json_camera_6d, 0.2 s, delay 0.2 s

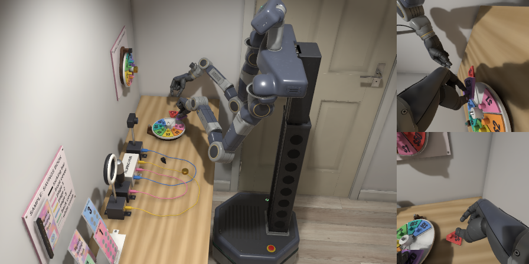R -130 -214 2267, -32 95 3, -87 -31 38, 8, tips 16 30 125, 15 63 125, 7 44 74, -10 40 66, -21 39 59. L -101 -94 2156, -61 56 56, -6 68 -73, 1, tips 15 -34 124, 16 -56 125, 6 -44 63, -10 -42 57, -22 -41 51. Base. Camera 2148, 1 -79 -62
{"right": {"position": [-0.130, -0.214, 2.267], "rotation": [-0.372, -0.098, -0.923, -0.870, -0.309, 0.384], "gripper": 0.008, "thumb": [0.016, 0.030, 0.125], "index": [0.015, 0.063, 0.125], "middle": [0.007, 0.044, 0.074], "ring": [-0.010, 0.040, 0.066], "little": [-0.021, 0.039, 0.059]}, "left": {"position": [-0.101, -0.094, 2.156], "rotation": [0.790, 0.481, 0.380, -0.060, 0.677, -0.733], "gripper": 0.001, "thumb": [0.015, -0.034, 0.124], "index": [0.016, -0.056, 0.125], "middle": [0.006, -0.044, 0.063], "ring": [-0.010, -0.042, 0.057], "little": [-0.022, -0.041, 0.051]}, "base": [0.000, 0.000, 0.000]}

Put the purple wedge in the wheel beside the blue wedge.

{"right": {"position": [-0.131, -0.214, 2.267], "rotation": [-0.372, -0.098, -0.923, -0.870, -0.309, 0.383], "gripper": 0.008, "thumb": [0.016, 0.030, 0.125], "index": [0.015, 0.063, 0.125], "middle": [0.007, 0.044, 0.074], "ring": [-0.010, 0.040, 0.065], "little": [-0.021, 0.039, 0.059]}, "left": {"position": [-0.147, -0.095, 2.165], "rotation": [0.699, 0.236, 0.675, 0.402, 0.651, -0.644], "gripper": 0.000, "thumb": [0.016, -0.044, 0.121], "index": [0.017, -0.047, 0.122], "middle": [0.006, -0.045, 0.063], "ring": [-0.011, -0.042, 0.057], "little": [-0.021, -0.041, 0.051]}, "base": [0.000, 0.000, 0.000]}
